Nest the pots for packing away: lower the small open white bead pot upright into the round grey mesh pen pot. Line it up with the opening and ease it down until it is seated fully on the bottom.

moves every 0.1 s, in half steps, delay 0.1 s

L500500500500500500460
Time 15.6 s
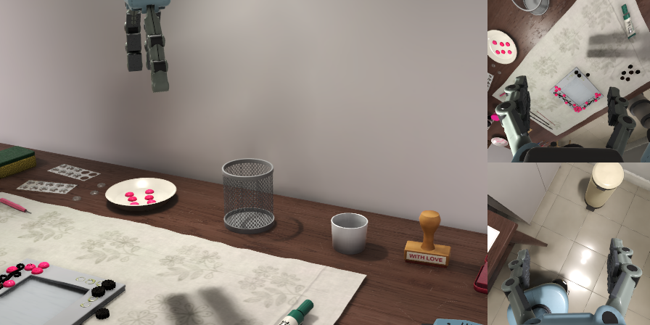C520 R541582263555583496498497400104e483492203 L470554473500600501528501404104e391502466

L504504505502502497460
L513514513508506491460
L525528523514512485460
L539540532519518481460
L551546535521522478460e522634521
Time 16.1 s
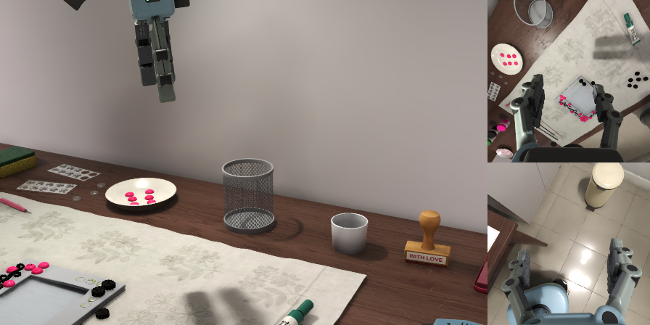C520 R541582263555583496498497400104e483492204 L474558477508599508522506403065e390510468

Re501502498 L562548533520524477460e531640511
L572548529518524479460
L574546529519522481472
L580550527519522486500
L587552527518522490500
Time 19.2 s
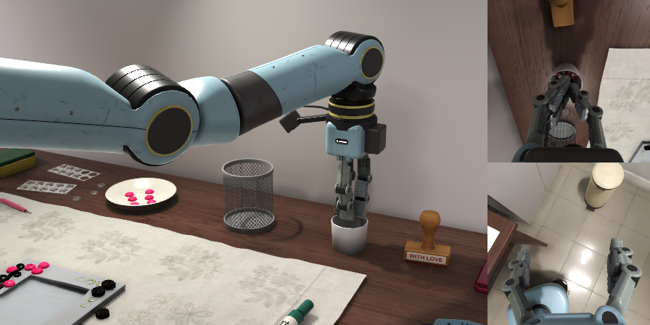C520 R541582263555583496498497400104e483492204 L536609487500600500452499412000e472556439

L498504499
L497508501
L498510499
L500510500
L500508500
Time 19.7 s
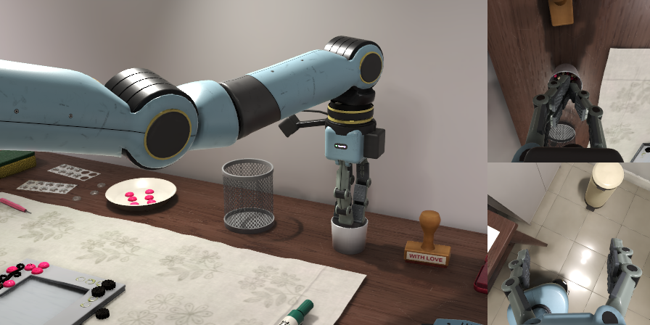C520 R541582263555583496498497400104e483492204 L536611486500600500452499412000e472556439

L500508500
L500510500
hold
L500508500500500500510
L500498500501500498508
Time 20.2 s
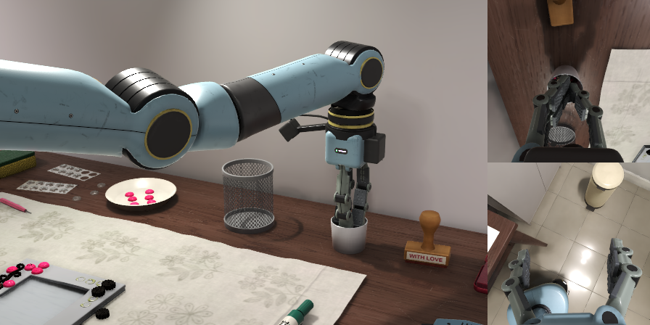C520 R541582263555583496498496400104e483492204 L536612486499600500452499412000e472556439

R498498499
L499498502500500500500
hold
hold
hold
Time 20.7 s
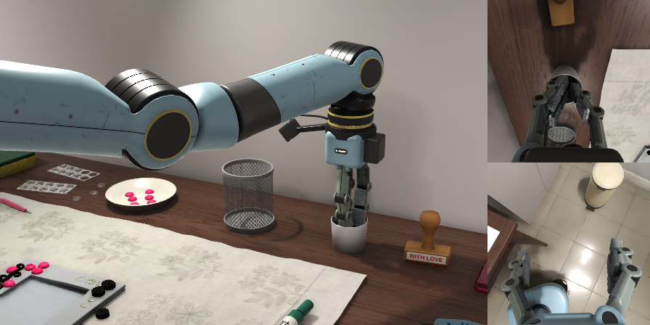C520 R541582263555583496498497400104e483492203 L536612486500600500452500412004e472557439

hold
hold
L498498499
hold
hold
hold
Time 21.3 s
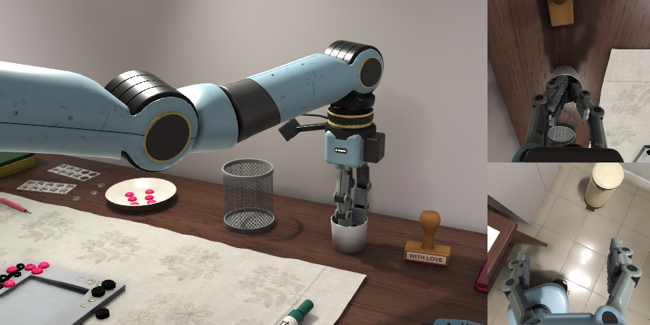C520 R541582263555583496498496400104e483492204 L536612486500600500452500412005e472557439

L500488500
L499476502501500498500
L494460501502500494500
L489448502502500489500
L480438506504500483500
L470432509506500480500
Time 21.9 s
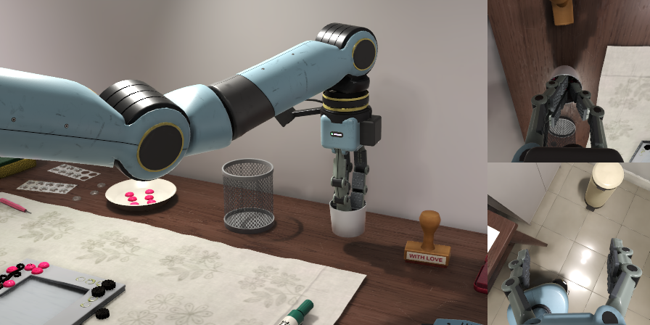C520 R541582263555583496498496400104e483492204 L535604487504600501452503412005e469561440

L459434516506500480500
L452440524503500485500
L443452530501500491500
L437462535
L432474539
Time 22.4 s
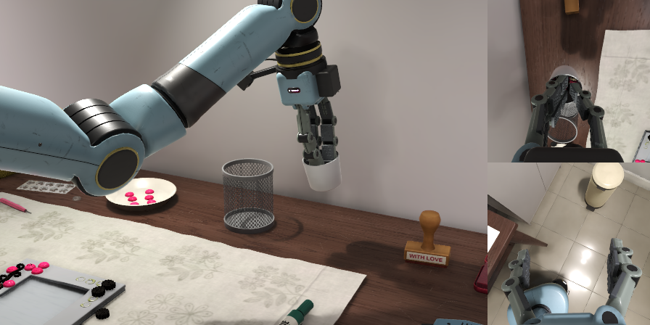C520 R541582263555583496498497400104e483492203 L524588492519598506454515413005e453568449

L430484543498500499500
L430492543
L431494544
L437498538
L447500530
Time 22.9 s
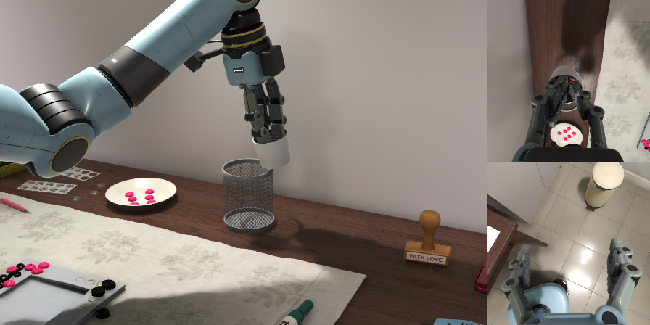C520 R541582263555583496498497400104e483492203 L506584503520598506454515413005e436565460

L462500523
L474500514
L488500507
L496500502
hold
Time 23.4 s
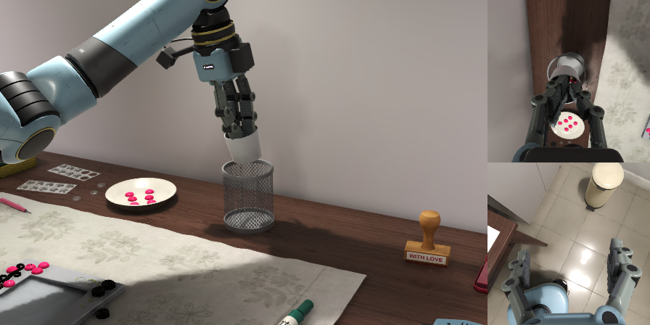C520 R541582263555583496498497400104e483492204 L496584508520598506454514413005e426563464

hold
hold
L506502506501500503500
L510510511498500506500
L512530508497502512500
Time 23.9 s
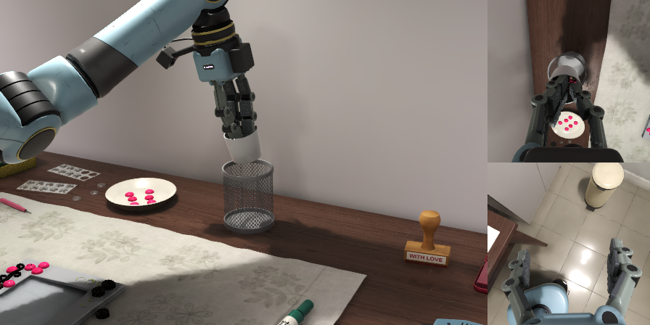C520 R541582263555583496498496400104e483492204 L497585509519598506454514413005e428563463

L507548504495500518500
L505560503495500523500
L503566502494500525500
L503564499496500517500
L501558498
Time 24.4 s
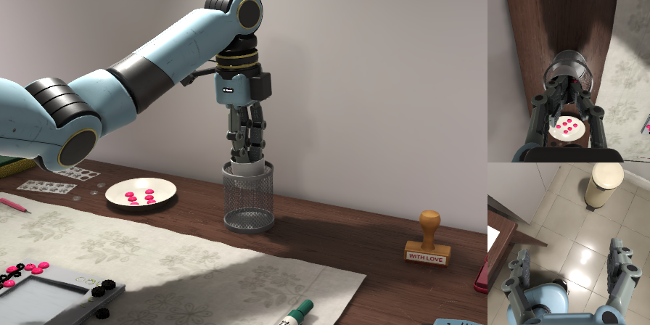C520 R541582263555583496498496400104e483492204 L499598511502600500452501412005e442564458

L498546499
L498532499
L500520500
L498516499
L500512500
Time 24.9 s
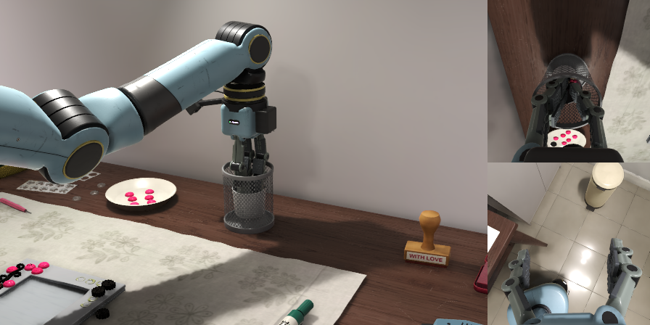C520 R541582263555583496498497400104e483492203 L499609510500600500452500412005e443567456

L500508500
L500504500
hold
hold
L500500500500500500495
hold
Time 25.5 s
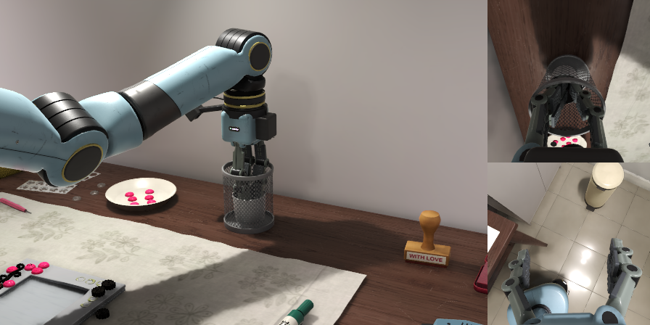C520 R541582263555583496498496400104e483492204 L499611510500600500452500412005e443568456

hold
hold
L498498499
L497498498
L498498496
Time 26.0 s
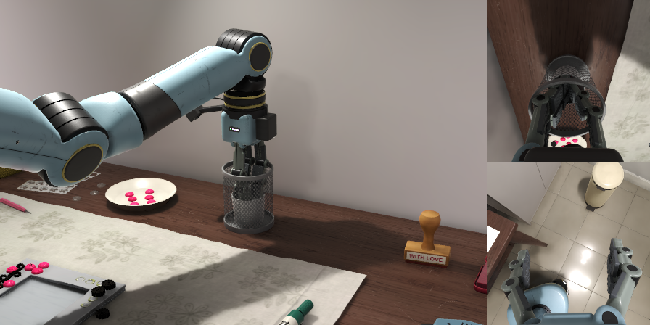C520 R541582263555583496498496400104e483492204 L499611510500600500452500412000e443568456

L498496496
L498490499
L501478503
L501464506
L501450503
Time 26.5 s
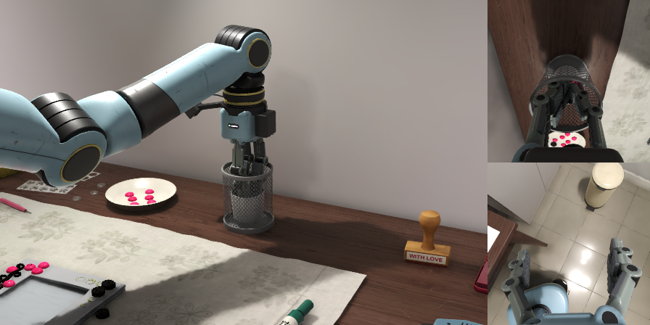C520 R541582263555583496498496400104e483492204 L499608510500600500452500412000e443567456

L500440500
L500444500
L500456500
L500474500
hold
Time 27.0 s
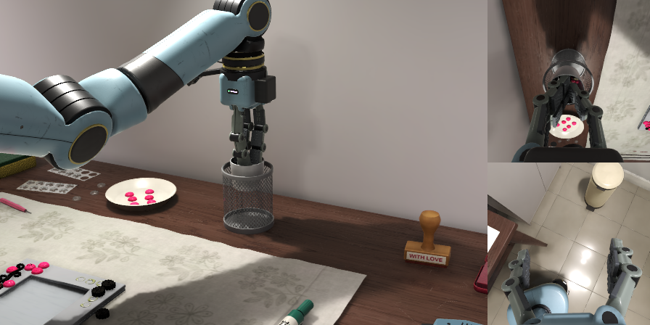C520 R541582263555583496498496400104e483492204 L499595510500600500452500412000e444563458

hold
hold
hold
L500520500
L500542500
L500558500
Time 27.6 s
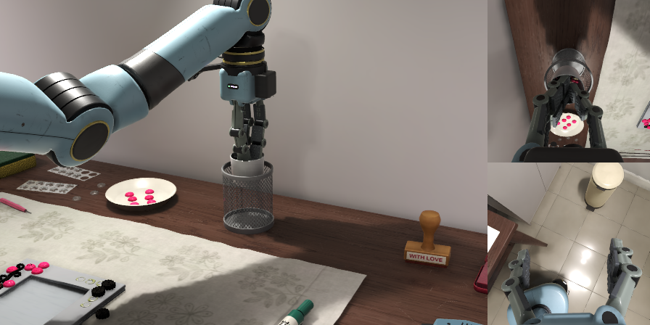C520 R541582263555583496498497400104e483492204 L499596510500600500452500412000e444562458

L502558501
L500546500
L498532499
L498520499
L500514500
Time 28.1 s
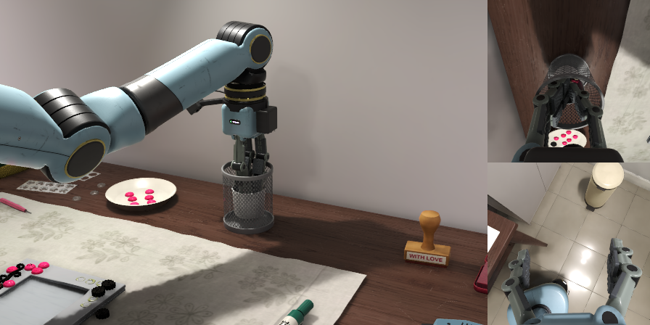C520 R541582263555583496498497400104e483492204 L499609510499600500452500412000e443567456

L498506499
L498502496
L498502496
L498502496
L498500496
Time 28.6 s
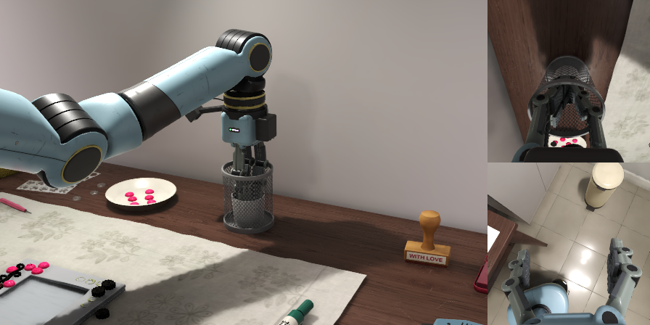C520 R541582263555583496498497400104e483492204 L499611510500600500452500412000e442568456

hold
hold
hold
hold
L501498503
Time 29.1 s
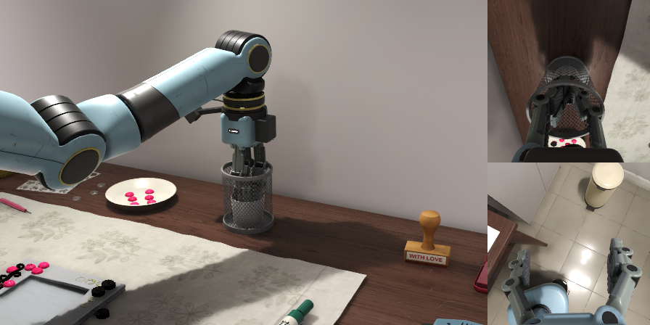C520 R541582263555583496498496400104e483492204 L499611510500600500452500412000e442569456

L501498506
L502500504
hold
L499500497
L498502496
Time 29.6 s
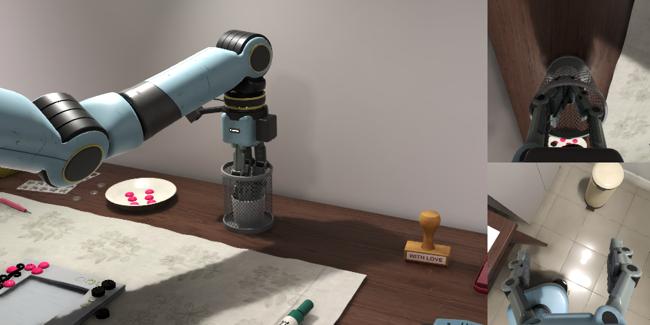C520 R541582263555583496498496400104e483492204 L499612510500600500452500412000e443568456

hold
L497502498
hold
hold
hold
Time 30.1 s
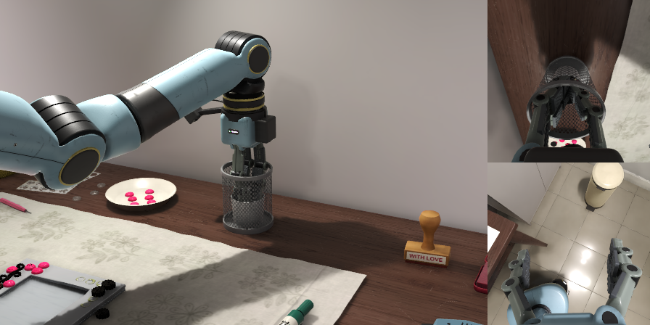C520 R541582263555583496498497400104e483492204 L499612510500600500452500412000e442569456

hold
hold
L499500497497500501500
L498500496493500503500
L498500496492500505500
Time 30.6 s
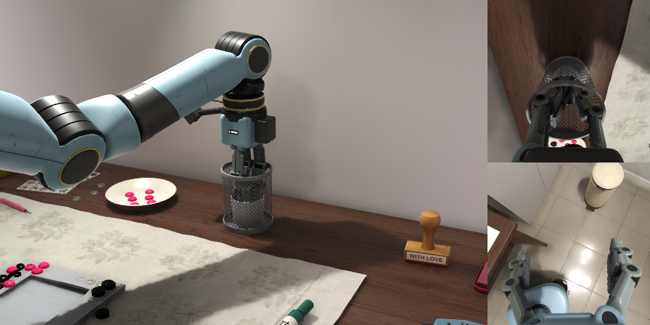C520 R541582263555583496498497400104e483492204 L498612509500600499452499412000e442569456

L499498497495500504500
L499498497496500502500
hold
hold
hold
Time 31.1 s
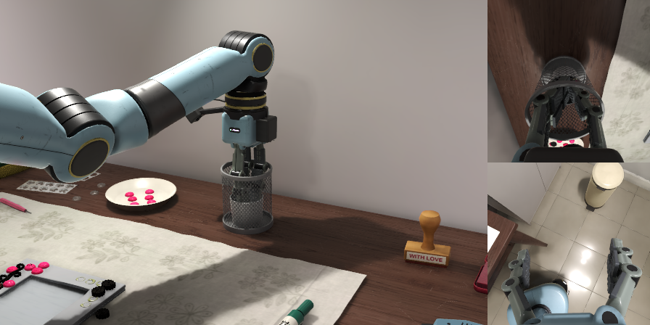C520 R541582263555583496498496400104e483492204 L498612509497600495452494412000e445566456

hold
L500496500
L500490500
L500482500
L499478502
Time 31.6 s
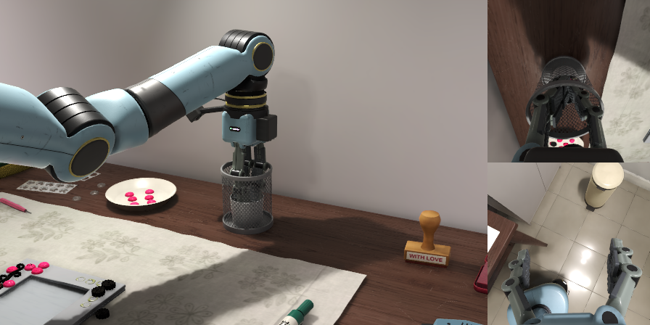C520 R541582263555583496498496400104e483492204 L498611509497600495452494412000e445566456

L499484502
hold
hold
hold
L500478500504500498500
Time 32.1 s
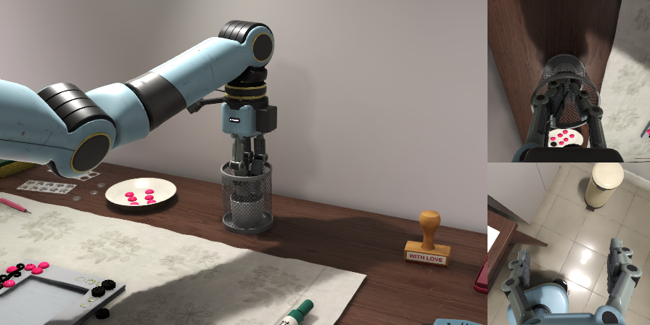C520 R541582263555583496498496400104e483492204 L498608509497600495452494412000e445565456

L502454501507500497500
L501436503507500497500
L501432503506500494540
L501442503512500489540
L499458502515500484540
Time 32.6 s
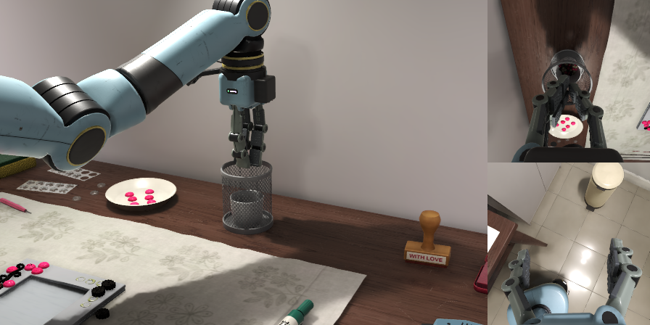C520 R541582263555583496498496400104e483492204 L499595510501600501452501412006e443563458

L497466501517500480540
L497468498521500478540
L493468496521500478540
L493472493520500477540
L493476493516500479537
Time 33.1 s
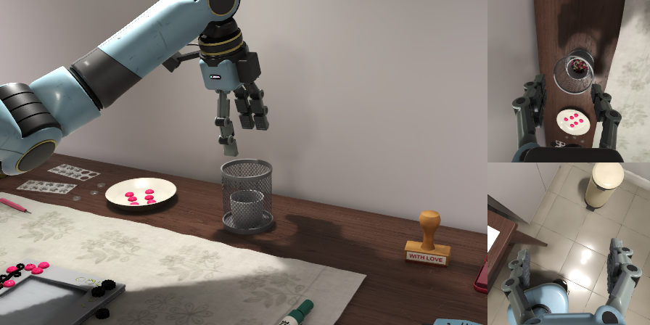C520 R541582263555583496498497400104e483492204 L498585509519596520455527415074e427566462

L493482493514500483500
L493488493510500488500
L494492494508500491500
hold
hold
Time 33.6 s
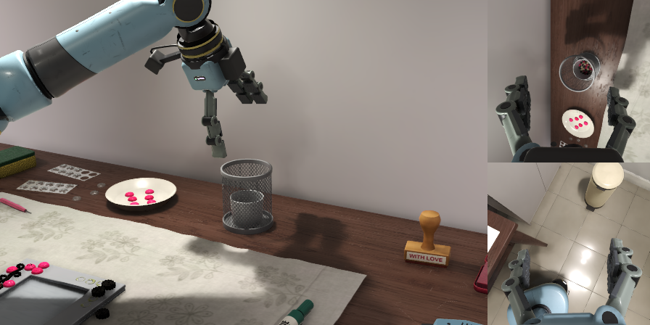C520 R541582263555583496498497400104e483492203 L496582507531590531459542419104e409561466

L500498500498502499500
hold
hold
hold
hold
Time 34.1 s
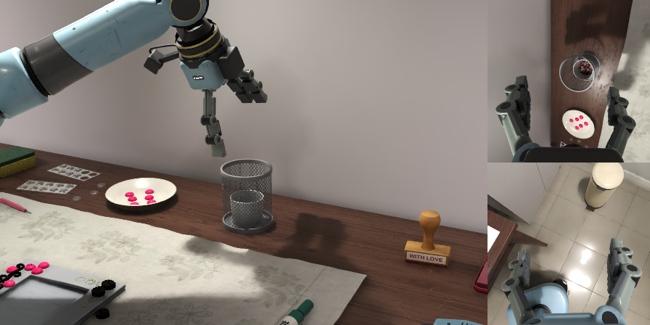C520 R541582263555583496498496400104e483492204 L496581507531590530459542419104e408560467

hold
hold
hold
hold
hold
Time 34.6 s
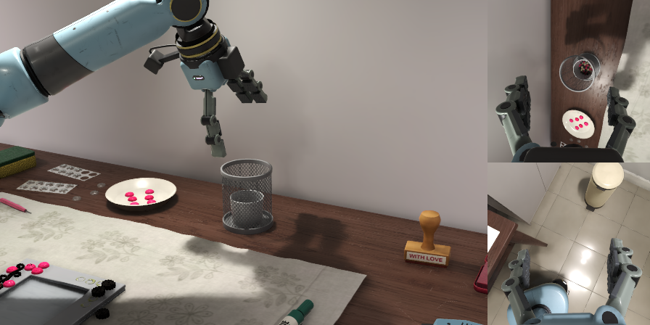C520 R541582263555583496498496400104e483492204 L496582507531590530458542419104e408560467

done
